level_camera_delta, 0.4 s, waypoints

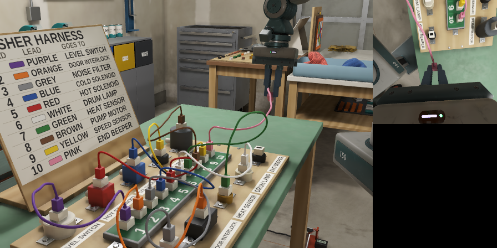R 231 245 1056, -7 99 -14, -89 0 45, 13. Base. Camera 417, 0 30 95, 100 0 0

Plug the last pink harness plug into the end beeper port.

R481502458467500516487 B500500500
